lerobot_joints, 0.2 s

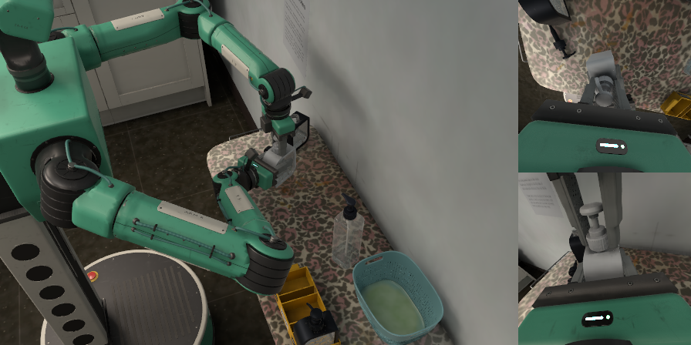R joints 70 36 -112 117 -29 -62 -73, 588 -36 851, 88 43 -20, 44 -90 0, 50. L joints 89 12 -95 87 -91 85 -101, 583 -39 899, 0 1 -100, 7 -100 -1, 31. Torso joints 594. Base. Camera 235 -1018 1882, 19 67 -72, 94 -34 -6
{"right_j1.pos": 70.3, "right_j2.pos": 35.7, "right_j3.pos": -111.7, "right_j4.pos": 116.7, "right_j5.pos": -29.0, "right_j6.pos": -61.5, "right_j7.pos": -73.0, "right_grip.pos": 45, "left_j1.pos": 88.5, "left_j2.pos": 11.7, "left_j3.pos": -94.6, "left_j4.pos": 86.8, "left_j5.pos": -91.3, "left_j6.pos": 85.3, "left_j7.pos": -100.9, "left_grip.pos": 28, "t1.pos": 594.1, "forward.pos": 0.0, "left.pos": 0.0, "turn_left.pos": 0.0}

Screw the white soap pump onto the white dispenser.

{"right_j1.pos": 70.4, "right_j2.pos": 35.7, "right_j3.pos": -111.6, "right_j4.pos": 116.6, "right_j5.pos": -28.7, "right_j6.pos": -61.3, "right_j7.pos": -72.8, "right_grip.pos": 36, "left_j1.pos": 88.5, "left_j2.pos": 11.9, "left_j3.pos": -94.5, "left_j4.pos": 87.3, "left_j5.pos": -91.4, "left_j6.pos": 84.9, "left_j7.pos": -130.7, "left_grip.pos": 0, "t1.pos": 594.2, "forward.pos": 0.1, "left.pos": 0.0, "turn_left.pos": 0.0}
